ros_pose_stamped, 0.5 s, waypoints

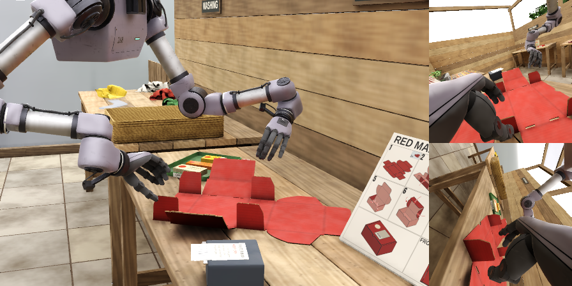R 218 -179 102, 60 31 -74, -18 95 25, 61, tips 15 15 124, 26 102 126, 5 79 125, -14 79 122, -35 80 109. L 454 128 136, -35 -32 -88, -12 95 -30, 50, tips 15 -12 124, 23 -74 125, 5 -79 125, -14 -79 122, -40 -102 103. Base. Camera 653 -1371 523, -22 95 -23, 97 23 1
right_pose: {position: {x: 0.2177, y: -0.1795, z: 0.1016}, orientation: {x: -0.045, y: 0.931, z: 0.151, w: 0.329}}
right_gripper: {position: 0.0608}
right_thumb: {thumb_x: 0.0153, thumb_y: 0.0146, thumb_z: 0.1245}
right_index: {index_x: 0.0255, index_y: 0.1016, index_z: 0.1257}
right_middle: {middle_x: 0.0050, middle_y: 0.0791, middle_z: 0.1255}
right_ring: {ring_x: -0.0136, ring_y: 0.0790, ring_z: 0.1217}
right_little: {little_x: -0.0350, little_y: 0.0801, little_z: 0.1095}
left_pose: {position: {x: 0.4536, y: 0.1282, z: 0.1363}, orientation: {x: 0.029, y: -0.969, z: 0.162, w: 0.185}}
left_gripper: {position: 0.0499}
left_thumb: {thumb_x: 0.0151, thumb_y: -0.0119, thumb_z: 0.1244}
left_index: {index_x: 0.0229, index_y: -0.0741, index_z: 0.1254}
left_middle: {middle_x: 0.0050, middle_y: -0.0794, middle_z: 0.1252}
left_ring: {ring_x: -0.0136, ring_y: -0.0791, ring_z: 0.1217}
left_little: {little_x: -0.0396, little_y: -0.1017, little_z: 0.1034}
base: {forward: 0.0000, left: 0.0000, turn_left: 0.000}

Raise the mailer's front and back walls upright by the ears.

right_pose: {position: {x: 0.1769, y: -0.1584, z: 0.0613}, orientation: {x: -0.059, y: 0.892, z: 0.129, w: 0.429}}
right_gripper: {position: 0.0512}
right_thumb: {thumb_x: 0.0154, thumb_y: 0.0192, thumb_z: 0.1245}
right_index: {index_x: 0.0258, index_y: 0.1035, index_z: 0.1255}
right_middle: {middle_x: 0.0050, middle_y: 0.0693, middle_z: 0.1255}
right_ring: {ring_x: -0.0132, ring_y: 0.0693, ring_z: 0.1217}
right_little: {little_x: -0.0332, little_y: 0.0721, little_z: 0.1095}
left_pose: {position: {x: 0.4843, y: 0.1088, z: 0.1093}, orientation: {x: 0.036, y: -0.959, z: 0.145, w: 0.241}}
left_gripper: {position: 0.0338}
left_thumb: {thumb_x: 0.0152, thumb_y: -0.0194, thumb_z: 0.1244}
left_index: {index_x: 0.0225, index_y: -0.0645, index_z: 0.1254}
left_middle: {middle_x: 0.0050, middle_y: -0.0697, middle_z: 0.1252}
left_ring: {ring_x: -0.0132, ring_y: -0.0694, ring_z: 0.1217}
left_little: {little_x: -0.0400, little_y: -0.1016, little_z: 0.1028}
base: {forward: 0.0001, left: 0.0000, turn_left: 0.000}
